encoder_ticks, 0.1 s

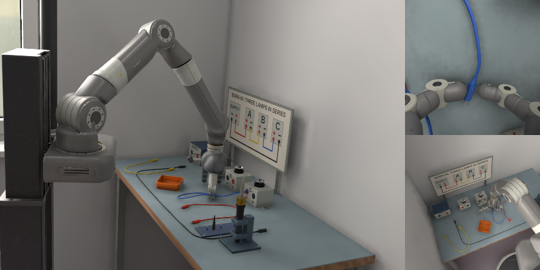R joints -46 47 -22 105 22 38 -87, 527 258 806, 0 2 -100, 15 99 2, 13, tips 0 -20 158, 30 124 157, 0 17 160, -30 125 157. Torso joints 772. Camera 204 -1486 1487, 15 96 -24, 99 -14 7
1525,2586,1800,3246,2295,2484,1055,13,0,-20,158,30,124,157,0,17,160,-30,125,157,772

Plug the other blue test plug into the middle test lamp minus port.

1526,2586,1800,3246,2295,2484,1055,6,0,-17,158,30,124,157,0,12,160,-30,125,157,772
